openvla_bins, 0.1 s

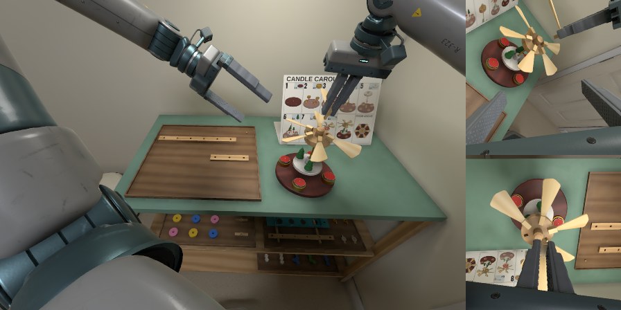R 267 -126 521, -2 56 83, -98 -17 9, 11. L 49 -126 501, 80 54 26, 41 -18 -89, 128. Base. Head 40 43. Camera 566, 0 -73 -68

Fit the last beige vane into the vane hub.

131 128 131 123 144 147 0 128 128 128 128 128 128 255 128 128 128 128 128
